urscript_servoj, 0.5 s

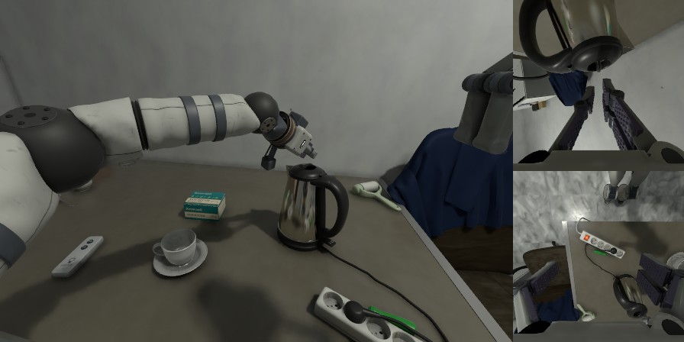R joints 170 31 65 76 -42 -113 43, 355 -196 1152, 0 0 -100, 0 100 0, 120. L joints 131 16 75 66 -96 -36 17, 679 2 1043, 77 -40 -49, 57 78 25, 13. Torso joints 402. Camera 139 20 1202, 90 20 -38, 22 -98 0
servoj([2.9607, 0.5366, 1.1413, 1.3258, -0.7383, -1.9673, 0.7583]) # right
rq_move(0) # right
servoj([2.2883, 0.2792, 1.3005, 1.1476, -1.6684, -0.6298, 0.3008]) # left
rq_move(227) # left
set_torso([0.402])

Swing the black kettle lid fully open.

servoj([2.9599, 0.5364, 1.1410, 1.3252, -0.7381, -1.9676, 0.7580]) # right
servoj([2.2800, 0.2826, 1.2995, 1.1465, -1.6728, -0.6085, 0.2948]) # left
